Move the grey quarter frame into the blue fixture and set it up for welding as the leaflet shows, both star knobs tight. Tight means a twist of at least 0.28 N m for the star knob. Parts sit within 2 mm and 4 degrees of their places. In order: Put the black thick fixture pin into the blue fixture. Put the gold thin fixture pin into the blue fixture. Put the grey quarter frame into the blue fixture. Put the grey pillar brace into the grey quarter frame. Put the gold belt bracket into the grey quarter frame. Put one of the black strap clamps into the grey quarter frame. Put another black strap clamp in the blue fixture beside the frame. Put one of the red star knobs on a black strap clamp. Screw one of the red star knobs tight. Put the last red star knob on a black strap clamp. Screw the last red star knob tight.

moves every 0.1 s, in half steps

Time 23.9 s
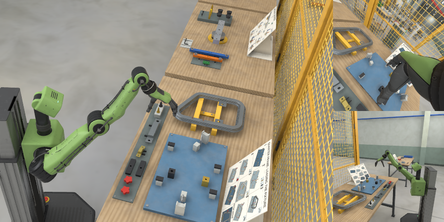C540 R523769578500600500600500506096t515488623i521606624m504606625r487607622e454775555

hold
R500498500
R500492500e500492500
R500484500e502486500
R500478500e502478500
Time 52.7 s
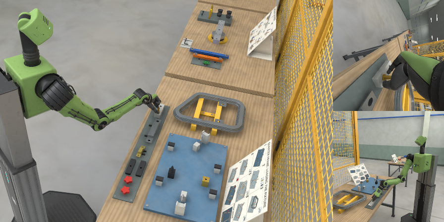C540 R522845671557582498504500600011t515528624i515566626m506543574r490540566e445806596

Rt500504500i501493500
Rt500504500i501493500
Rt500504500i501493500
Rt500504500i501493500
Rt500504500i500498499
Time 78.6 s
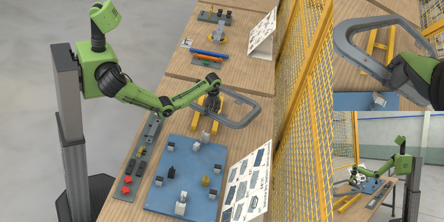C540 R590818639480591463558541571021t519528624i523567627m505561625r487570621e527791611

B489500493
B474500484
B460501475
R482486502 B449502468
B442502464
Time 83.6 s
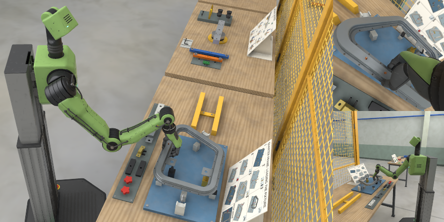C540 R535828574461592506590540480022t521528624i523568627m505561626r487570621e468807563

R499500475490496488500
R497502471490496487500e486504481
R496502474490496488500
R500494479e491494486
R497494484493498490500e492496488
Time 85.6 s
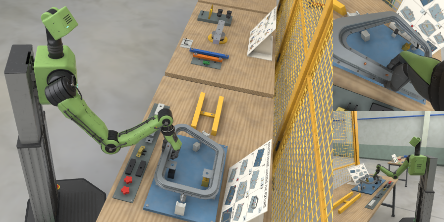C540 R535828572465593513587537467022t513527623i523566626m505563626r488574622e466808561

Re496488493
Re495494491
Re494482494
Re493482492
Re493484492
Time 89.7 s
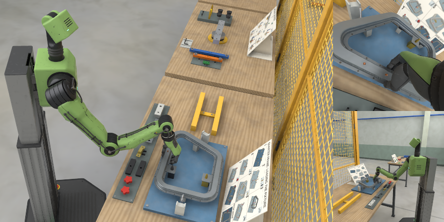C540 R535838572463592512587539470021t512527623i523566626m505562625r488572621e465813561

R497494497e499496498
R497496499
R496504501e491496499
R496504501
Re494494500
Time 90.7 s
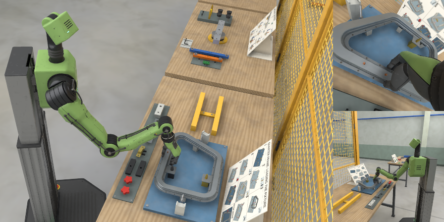C540 R535840572463592512587539470021t514527623i523566626m505561625r488570621e465815561

Rt512533487
hold
hold
R494498502498500501500t507526491i498481494m500493497r500495499
Rt502509498i499494499m500497499r500498500
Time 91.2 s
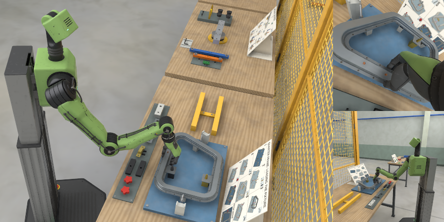C540 R535840572461591512587541470021t514527623i523566626m505561625r488570621e465812562

R494498502t500499500i500501500m500501500r500501500
Rt501498500i500502500m500502500r500502500
Rt501496500i500502500m500503500r500503500
R496498499499500498500t501495500i500502499m500503499r500503500
Rt501487500i499509498m500511499r501508500
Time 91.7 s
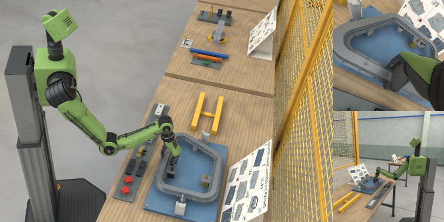C540 R535840573463592511587539470032t514523623i523572626m505567625r487576622e464813562

Rt501481501i499518498m500520499r501519499
Rt501482501i498521499m500527499r500521500
Rt501490501i499511500m500516500r500513500
Ri499502500m500505500r499502500
Rr500495500
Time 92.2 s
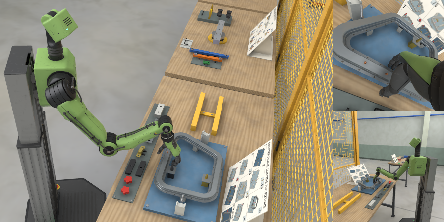C540 R535840572463592511587539470073t515503625i521591625m505592625r488595622e464813561

R498498501
R500484500r500497500
R501468502
R501452502499498498500
R500444500500498494500
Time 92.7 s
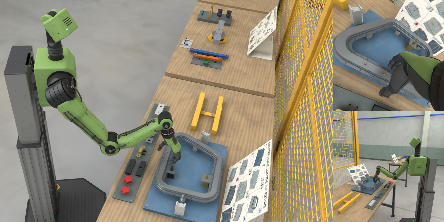C540 R535832573464593511588538471072t515504625i521591625m505591625r488591622e466812562

R499430496498496482500
R496426487497494471500
R490448449490502474500
R491476411485514484500
R492496387481522493500
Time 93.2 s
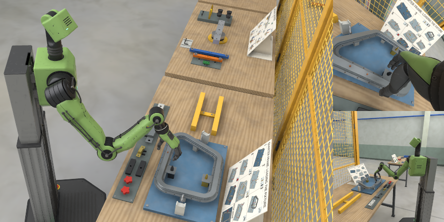C540 R534820559482598503592518465072t515504625i521591625m505591625r488591622e464812553

R490500382480524496500
R487498385478522496500
R486492395480520498500
R488492420485516498500
R492492446489510497500
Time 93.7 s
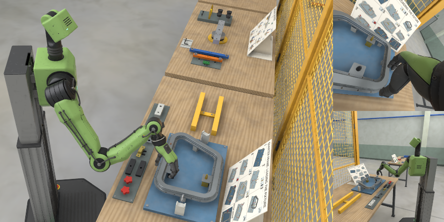C540 R531819533484598491584508447072t515504625i521591625m505591625r488591622e459809534

R495496472
R499498490
hold
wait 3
R498500501500500500500
hold
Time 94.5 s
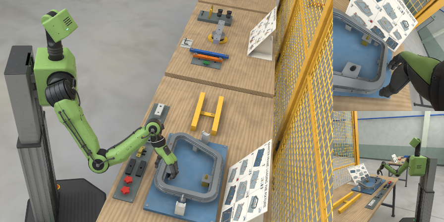C540 R531818531485598489584507446072t515504625i521591625m505591625r488591622e458809531

R500500500
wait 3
R499500498
R503500495
R505500494
R503500495500500500500
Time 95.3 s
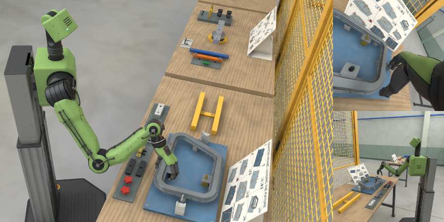C540 R531819530485598488584507446072t515504625i521591625m505591625r488591622e458809531

hold
hold
R500498500500500500500
Rt500499500i500501501
Rt500495500i501505501m500503501r500489498
Rt500490499i502511500m501508501r501467488
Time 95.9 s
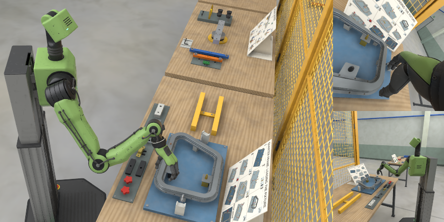C540 R532818529485598488584507445075t515502625i521593626m505592625r488588621e458808530

Rt500487499i502511499m501513501r502453464
Rt500489499i502508499m502512500r502464452
Ri501504499r502484463
hold
Rr500499493
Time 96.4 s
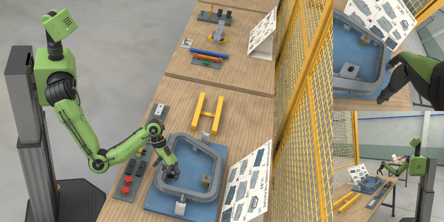C540 R531818529485598488584506445096t515488623i524605625m507606626r490540570e458808530

Rr500501496
Rr500501497 B499500506
B496500519
R501500502 B491500535
R499500504 B488499550
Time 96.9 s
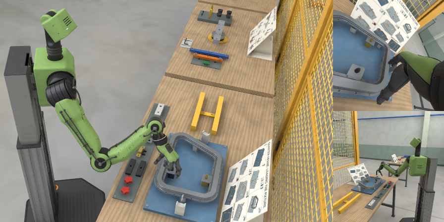C540 R534819536485598488586507450096t515488623i524606624m507606626r490540566e460808534

B485499561
B484499568
R500500502 B483499569
B484499567
B486499559
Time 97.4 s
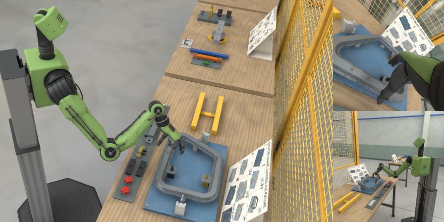C540 R537819571489598485596507472096t515488623i524606624m507606626r490540566e467808551

B488499548
R500500500 B492500534
R500500498 B496500517
B498500508
R502502498 B497500511
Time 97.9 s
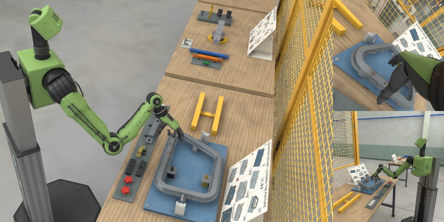C540 R536818586490598483598507483096t515488623i524606624m507606626r490540566e468808558

B493500522
R498498502 B489500533
B486499543
R498498502 B484499552
B481499559
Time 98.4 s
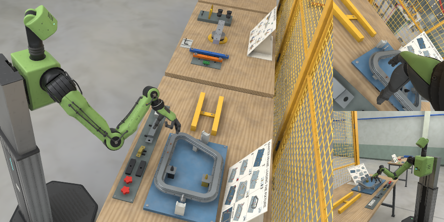C540 R531818604493598482600507496096t515488623i524606624m507606626r490540566e468808567

R500500502 B478499566
B476498572
R497498501 B475498577
B474498579
R502500501500500500500 B474498580
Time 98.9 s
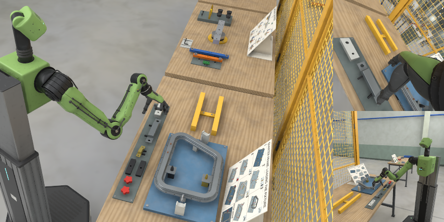C540 R514818637498598481597507523096t515488623i524606624m507606626r490540566e463808585

R500500500 B474498581
B474498581
B475498578
B476498573
B478498568
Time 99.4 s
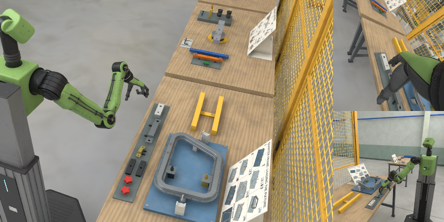C540 R487818666503598481586507550096t515488623i524606624m507606626r490540566e453808602

B480498561
B483499553
R500500500 B486499544
B489499536
B492499526
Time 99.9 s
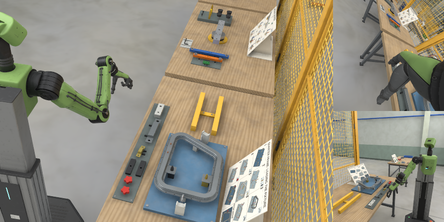C540 R466818680507598482576507565096t515488623i524606624m507606626r490540566e444808610

B495499515
R502500499
hold
hold
R501500502500500500500
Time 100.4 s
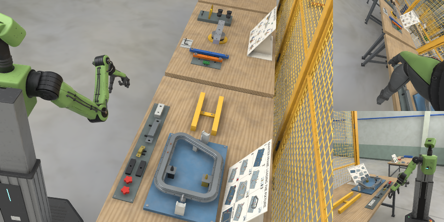C540 R463818681507598482574507567096t515488623i524606624m507606626r490540566e443808611

R500500500
hold
hold
R517504489498504497500t500502501i500497501m500497500 B500500500
R538506478494510494500t500510501i500489501m500489499
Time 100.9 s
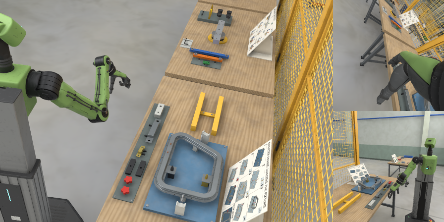C540 R465819680509598481576506565096t515489623i524604625m507604626r490540566e444808611

R567510460489516490500t500512502i500489501m500489500
R588510445486522485500t500513501i500489500m500488500
R599508433485526484500i500490499m500488500
R602506426484528482500i500489500m500488500
R601506420482530483500t500503498i500495500m500494500
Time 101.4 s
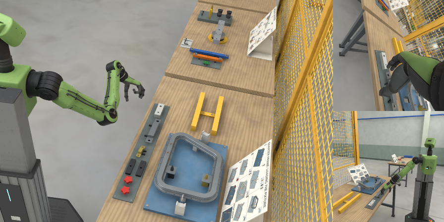C540 R487821666515593467587503549067t515504625i524586625m507586625r490540566e456802601

R599506416480530484500t500508499i500495500m500495500
R595506411480532484500t500499500i500499500m500499500
R592508409479534485500t500506500i500494500m500494499r500500499
R586516415483540492500t500504500i500498500m500498500r500499500
R580526424489548498500t500504500r500499500
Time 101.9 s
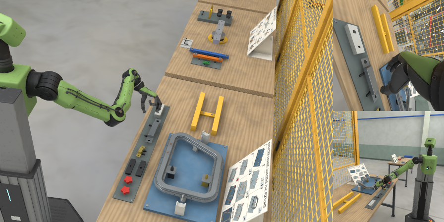C540 R513824641509584446599498514053t515511624i524579625m507580625r490540566e467794592

R559544444496554505500t500503500i500499500m500499500r500500501
R538558462500554512500t500502500i500501500m500501500
R512558481504546514500
R494546494503532512500i500501500m500501500
R489528502503516508500r500500499
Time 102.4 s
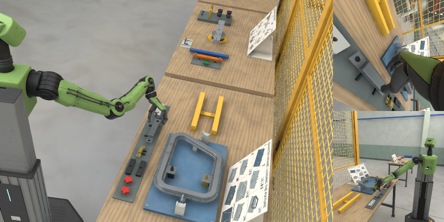C540 R519837634479583448596508475052t515513624i524580625m507580625r490540567e465792601

hold
R498502501
R498500501500500500500
hold
hold
hold
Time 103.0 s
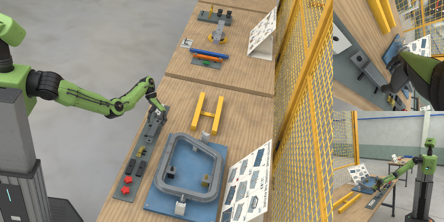C540 R518838634478583448596509474052t515513624i524580625m507580625r490540566e465792603

R497514502
R494530502503500501500
R494538502
R498538501503500501500
R498536501
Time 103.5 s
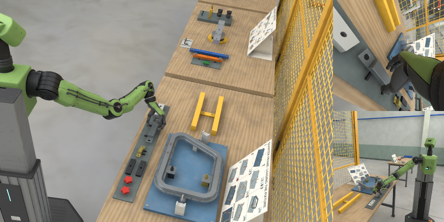C540 R517846634477584450596510474052t515513624i524580625m507580625r490540566e463794603

R498530501503500501500
R500518500
R500508500
hold
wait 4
Rt500505500i500495500m500495500
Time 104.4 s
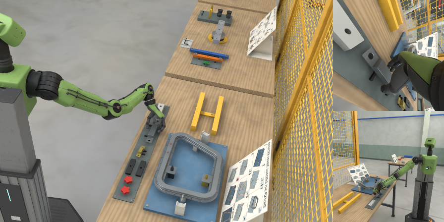C540 R517849634478584451596510474052t515513624i523580625m507580625r490540566e462795604

hold
Rt500505500m500495500
Rt500504500i500495500m500495500
Rt500504500m500495500
Rt500504500i501495500m500495500
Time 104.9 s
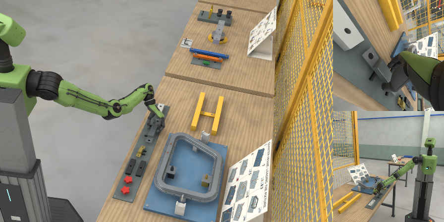C540 R517849634477584451596511474038t515520625i523574625m507572625r490540566e462795604

Rt500504500i501500500m500495500
Rt500504500m500495500
Rt500505500i500502500m499500500
Rt500505499i500496500m500498499
Rt501511497i499492499m500494498r500500497
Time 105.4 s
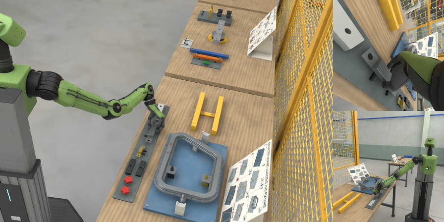C540 R517849634477584451596511474032t515524625i524572625m506570626r490540566e462795604

Rt501513496i499491498m500492497
R503490501t501511498i499494499m500494498r500500497
R503472501499500498500t501512498i499494499m500493498r500500497
R509448499497492492500t501513497
R514428496496478486500t500512497r500500497
